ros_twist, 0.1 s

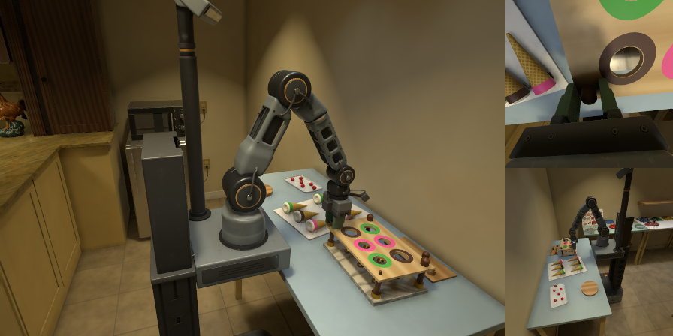R 391 -6 969, 0 0 -100, 2 -100 0, 32. Base. Camera -158 -756 1522, 29 88 -37, 95 -31 1

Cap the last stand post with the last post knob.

twist: {linear: {x: 0.004, y: -0.005, z: 0.059}, angular: {x: 0.00, y: 0.00, z: 0.00}}
gripper: {position: 0.032}
cmd_vel: {linear: {x: 0.000, y: 0.000}, angular: {z: 0.00}}
